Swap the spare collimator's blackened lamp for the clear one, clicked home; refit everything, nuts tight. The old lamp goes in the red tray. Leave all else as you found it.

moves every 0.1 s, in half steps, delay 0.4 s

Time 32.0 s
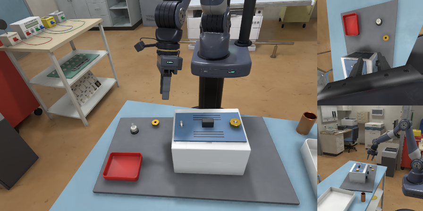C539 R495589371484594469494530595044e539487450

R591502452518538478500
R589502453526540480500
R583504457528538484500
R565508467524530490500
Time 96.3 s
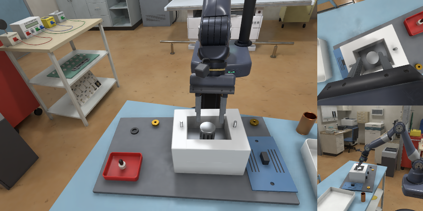C539 R522594346488590458404500527050e545492438

R580502477500560500500
R580508479498558500500
R576518483498558500500
R560542487500560500500
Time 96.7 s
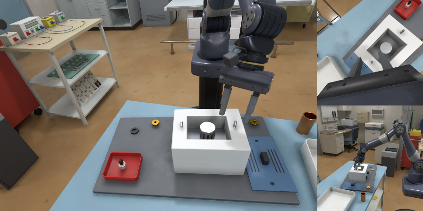C539 R537590341472590467424500565050e556494434

R538568493500558498500
R520584502498558498500
R506584506498556500500
R498570506500538500500
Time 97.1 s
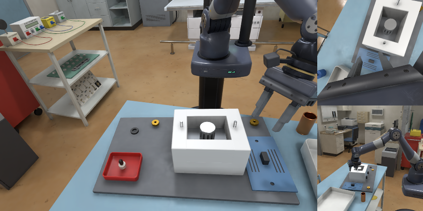C539 R555592336460590483460500592050e567504422

R498558504500520500500
R498534504498508500500
R500518502
hold
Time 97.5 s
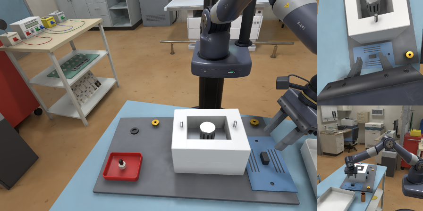C539 R561609335457590501502500600050e572520410

hold
hold
hold
R498498502
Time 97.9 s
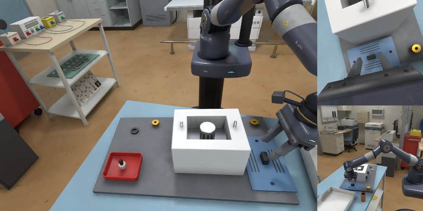C539 R561618336457590505512500599050e572526407

R496498504
hold
hold
hold
R498522502
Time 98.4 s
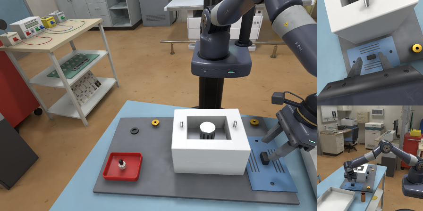C539 R561618335457590505512500599050e572526407

R498544502
R498546502
R500536502500500498470
R500520502
R498508502500500500500
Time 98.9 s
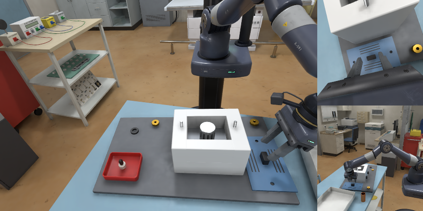C539 R560620336457590505512500599050e572527406

hold
hold
R498474502
R498444502
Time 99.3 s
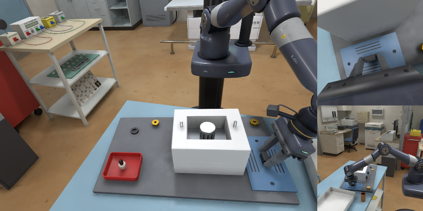C539 R560628336458590505512500599037e572531404

R500412502
R500394502
R500384502
R498388502500498500500
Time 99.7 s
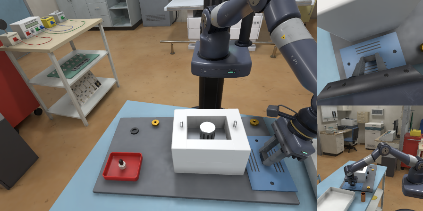C539 R560627336457590505512500599032e572530404

R496410500500486500500
R492434500500474500500
R484454504500466500500
R474468506500462500500
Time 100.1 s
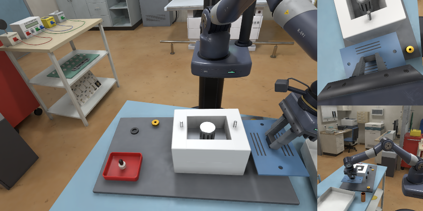C539 R560606336457590505512500599032e571520410

R464480509500462500500
R460490511500462500500
R460494513500462500500
R460496513500462500500
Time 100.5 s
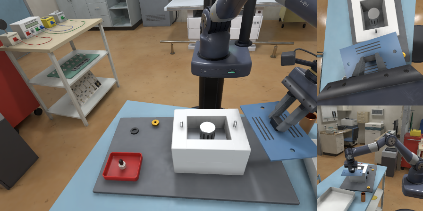C539 R559591335457590498495500600032e570511416

R458496513500462500500
R460498513500462500500
R462496513498462500500
R460496513498462500500
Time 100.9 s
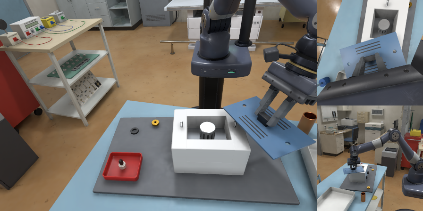C539 R551589337460590486466500594032e565503423

R460496513500462500500
R462498515500462500500
R462498515500462500500
R462496515500462500500
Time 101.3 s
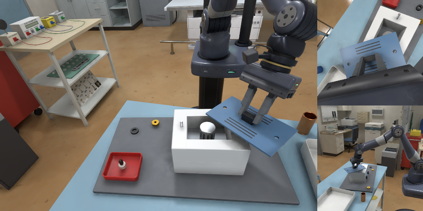C539 R542589339466590474440500580032e559497430

R462496513500462500500
R462496513500462500500
R462498515500462500500
R464498515500462500500
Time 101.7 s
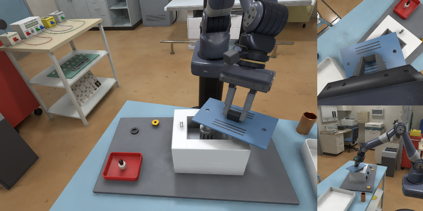C539 R533589342476590464417500556032e552492437

R466500515500464500500
R472504510500470500500
R484510508500482502500
R492514506500492502500
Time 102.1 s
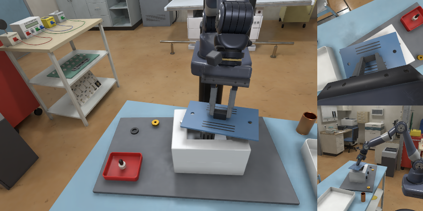C539 R526589345486590459406500534032e548491439

R498508504
hold
hold
hold
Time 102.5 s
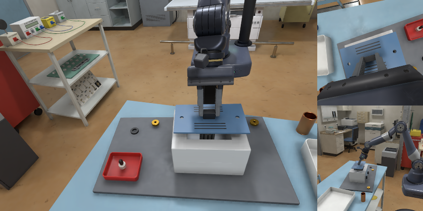C539 R520590347494590457401500513032e543491440

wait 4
R500498502
R502502502
R502506502
R500506502
R498508502
R500510502
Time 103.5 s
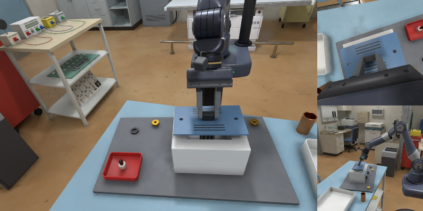C539 R520592347495590457401500512032e543491439

R500510502
R500508502
R500508502
R500508502
